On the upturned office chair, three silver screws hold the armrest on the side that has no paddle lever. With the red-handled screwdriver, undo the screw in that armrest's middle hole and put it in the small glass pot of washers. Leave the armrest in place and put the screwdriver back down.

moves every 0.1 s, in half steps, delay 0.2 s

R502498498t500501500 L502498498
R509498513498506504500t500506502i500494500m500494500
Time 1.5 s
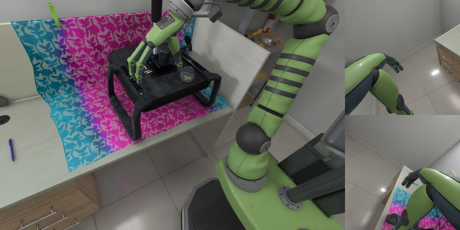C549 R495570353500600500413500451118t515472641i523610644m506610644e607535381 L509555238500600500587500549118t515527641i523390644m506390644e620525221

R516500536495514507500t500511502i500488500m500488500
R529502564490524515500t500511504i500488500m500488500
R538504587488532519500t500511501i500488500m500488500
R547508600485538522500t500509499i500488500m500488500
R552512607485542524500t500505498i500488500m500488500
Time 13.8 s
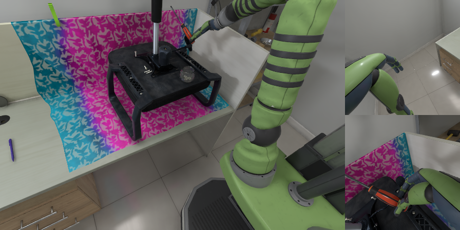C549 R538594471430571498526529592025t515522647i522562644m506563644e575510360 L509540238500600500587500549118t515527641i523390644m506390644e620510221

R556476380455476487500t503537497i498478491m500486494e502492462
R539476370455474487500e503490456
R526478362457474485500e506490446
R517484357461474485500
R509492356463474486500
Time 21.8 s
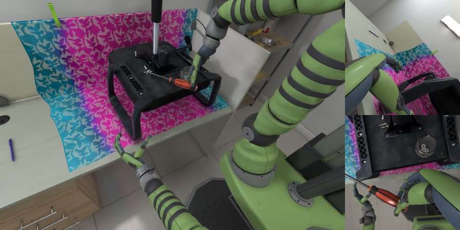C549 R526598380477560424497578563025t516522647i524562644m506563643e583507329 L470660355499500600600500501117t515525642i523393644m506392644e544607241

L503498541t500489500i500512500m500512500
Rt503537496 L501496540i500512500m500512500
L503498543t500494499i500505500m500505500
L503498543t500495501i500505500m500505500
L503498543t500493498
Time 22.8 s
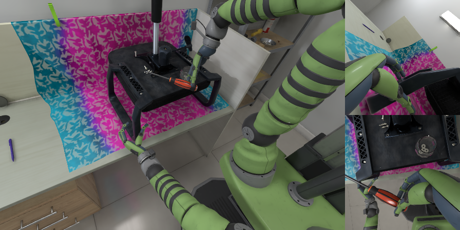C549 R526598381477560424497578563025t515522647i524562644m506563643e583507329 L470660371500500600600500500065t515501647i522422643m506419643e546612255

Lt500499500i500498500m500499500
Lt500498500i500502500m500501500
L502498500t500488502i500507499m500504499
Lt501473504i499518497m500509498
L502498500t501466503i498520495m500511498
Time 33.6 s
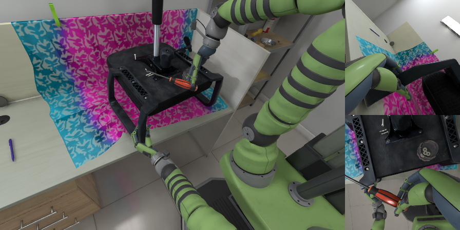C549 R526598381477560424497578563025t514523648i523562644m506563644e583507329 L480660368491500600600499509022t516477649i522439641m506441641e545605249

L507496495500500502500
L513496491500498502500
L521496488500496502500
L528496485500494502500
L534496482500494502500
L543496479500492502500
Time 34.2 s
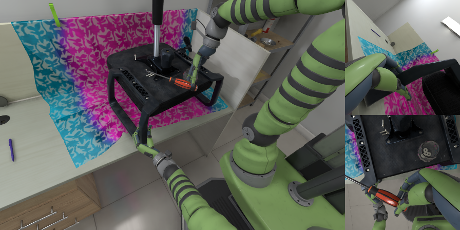C549 R526598381477560424497578563025t514523648i523562644m506563644e583507329 L483660366489500599599499511022t516476649i522438641m506441641e545604247

L551496474500490502500
L558496473500490502500
L562496471500490504500t502479498i498521493
L560496471500490504500
L555496474500490504500
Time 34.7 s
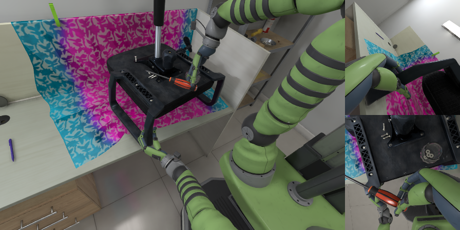C549 R526598381477560424497578563025t514523648i523562644m506563644e583507329 L489660364484500599599498516021t516474649i523436641m506440641e545601245

L549496478500490502500i497522492
L541496481
L534496484502494502500
L526496487i498523492
L519496490
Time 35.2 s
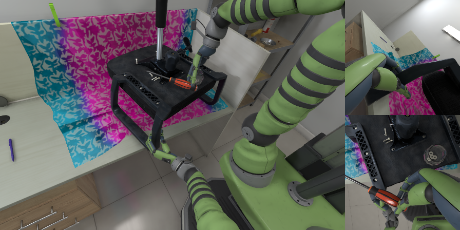C549 R526598381477560424497578563025t514523648i523562644m506563644e583507329 L498660360477501597597499523020t516473649i521436641m506440641e545599243

L513498493500498502500
hold
Rt505537495m500487495
hold
R502498498
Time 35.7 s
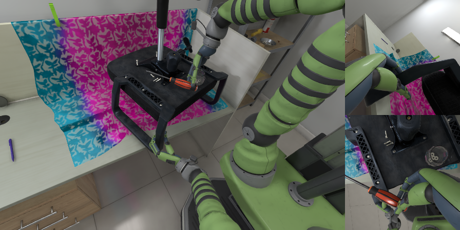C549 R526598380477560424497578563025t514523647i523562644m506563644e583507329 L501660358475500597597500525020t516475649i521438641m506441641e545599243

hold
hold
Rt504536497
hold
hold
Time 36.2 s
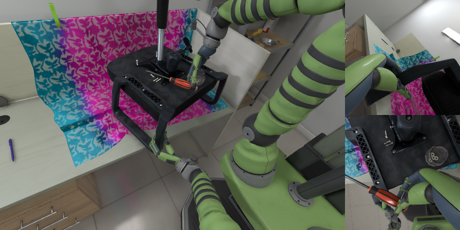C549 R526598380477560424497578563025t515523647i523562644m507563644e583507329 L501660359475500597597500525020t516475649i521438641m506441641e545599243

hold
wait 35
Lt503477497i499520493
Rt505536496
hold
hold
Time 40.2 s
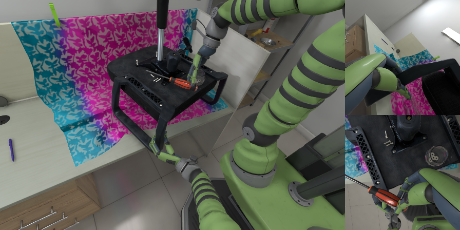C549 R526598380477560424497578563025t515523647i523562644m507563644e583507329 L501660359475500597597500525021t516476649i522438641m506441641e545599243

hold
hold
hold
hold
hold
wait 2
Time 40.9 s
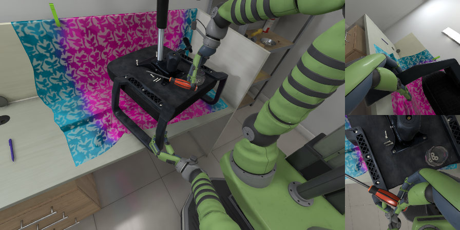C549 R526598380477560424497578563025t516523647i523562644m507563644e583507329 L501660359475500597597499525023t516477648i522438641m506441641e545599243

hold
hold
hold
hold
hold
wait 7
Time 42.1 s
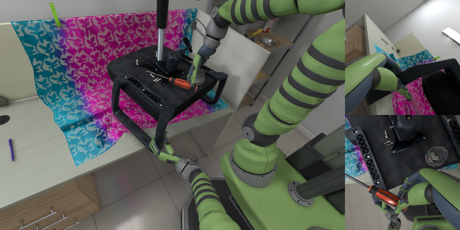C549 R526598380477560424497578563025t516523647i523562644m507563644e583507329 L501660359475500597597499525023t516477648i522438641m506441641e545599243

hold
hold
hold
hold
hold
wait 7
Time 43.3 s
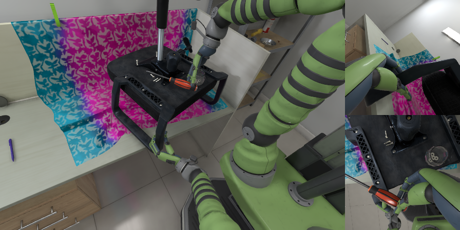C549 R526598380477560424497578563025t516523647i523562644m507563644e583507329 L501660359475500597597499525023t516477648i522438641m506441641e545599243

hold
hold
hold
Rt503536496i497479492m499488495
hold
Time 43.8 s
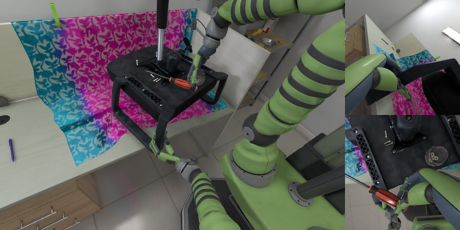C549 R526598380477560424497578563025t516523647i523562644m507563644e583507329 L501660359475500597597499525023t516477648i522438641m506441641e545599243

hold
hold
hold
hold
hold
hold
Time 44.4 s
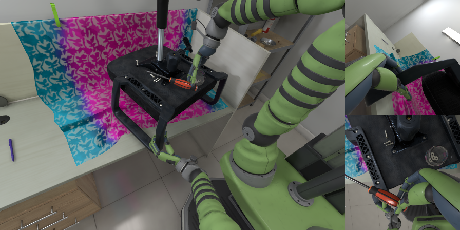C549 R526598380477560424497578563025t515523647i523562644m506563644e583507329 L501660359475500597597499525023t516477648i522438641m506441641e545599243

hold
hold
hold
hold
hold
hold
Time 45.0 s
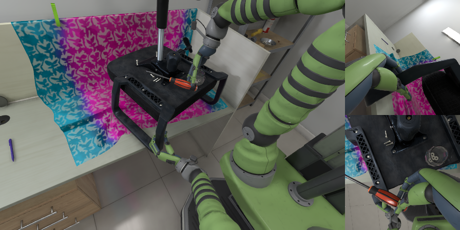C549 R526598380477560424497578563025t515523647i523562644m506563644e583507329 L501660359475500597597499525023t516477648i522438641m506441641e545599243

hold
hold
hold
hold
hold
hold
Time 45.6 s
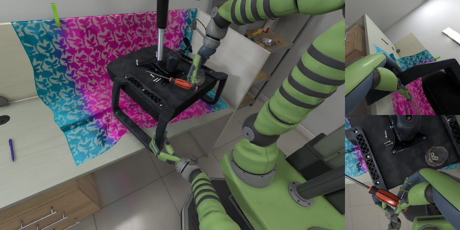C549 R526598380477560424497578563025t515523647i523562644m506563644e583507329 L501660359475500597597499525023t516477648i522438641m506441641e545599243

hold
hold
hold
hold
Lm500503498
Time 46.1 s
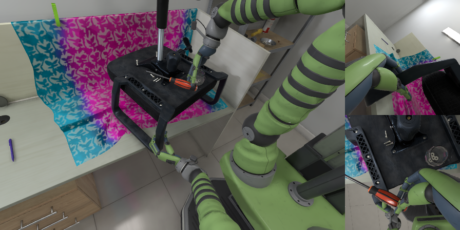C549 R526598380477560424497578563025t515523647i523562644m506563644e583507329 L501660359475500597597499525023t516477648i522438641m506441641e545599243

hold
hold
hold
hold
hold
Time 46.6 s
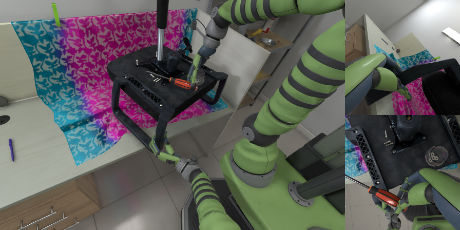C549 R526598380477560424497578563025t515523647i523562644m506563644e583507329 L501660359475500597597499525023t516477648i522438641m506441640e545599243

hold
hold
hold
hold
hold
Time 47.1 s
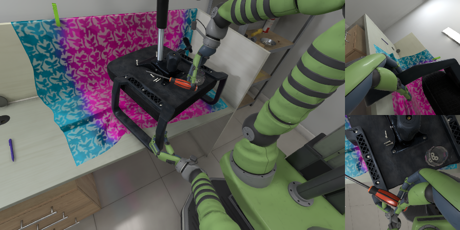C549 R526598380477560424497578563025t515523647i523562644m506563644e583507329 L501660359475500597597499525023t516477648i522438641m506441640e545599243

hold
hold
hold
Lt503474498i498521492
hold
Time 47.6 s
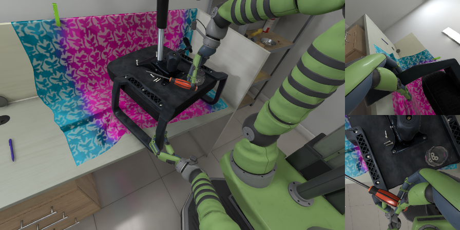C549 R526598380477560424497578563025t515523647i523562644m506563644e583507329 L501660359475500597597499525023t516477648i522438641m506441640e545599243

hold
hold
hold
L502498498500500500500
hold
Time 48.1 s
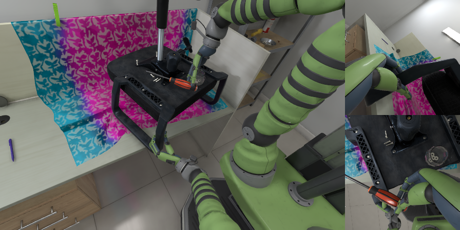C549 R526598380477560424497578563025t515523647i523562644m506563644e583507329 L501660359475500597597499525021t517475649i523438641m506441640e545599243

hold
Lt501477497i497521492
L502498498500500500500
R502498500
hold
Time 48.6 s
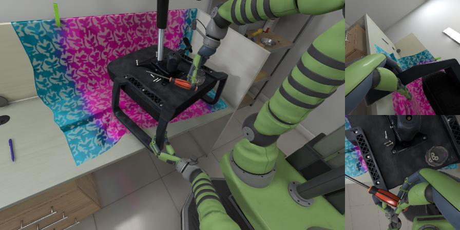C549 R526598380477560424497578563025t515523647i523562644m506563644e583507329 L501660358475500597597499525022t517477649i522439640m506441640e545599243

hold
Li498519493
Lt501488500i499510497m500501499
Lt500501500i500501500m500499500
Lt500501500i500499500
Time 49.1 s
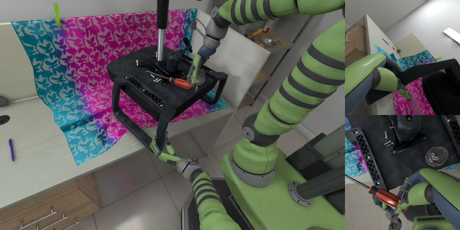C549 R526598381477560424497578563025t515523647i523562644m506563644e583507329 L502660358475500597597499525023t516478648i522438640m506441640e545599243

Lt500501500i500498500m500498500
Lm500497500
Lt500499500i500497500m500496500
Lt500507499i500489502m500488502
Lt499515497i501482503m500482503
